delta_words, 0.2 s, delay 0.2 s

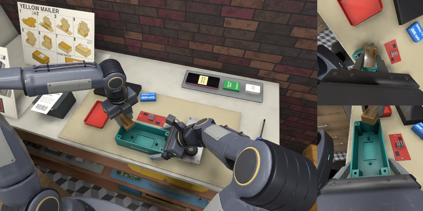R -30 710 378, -68 70 23, 33 0 94, 110. L -149 641 441, 0 100 0, 76 0 65, 37. Base. Camera 1542, -3 79 61, 100 4 0

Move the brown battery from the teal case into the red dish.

R right 33 up 50 near 11 tipaway 1 ccw 1 tipright 1 close 18 L left 37 up 1 away 24 cw 17 close 37 B500500500
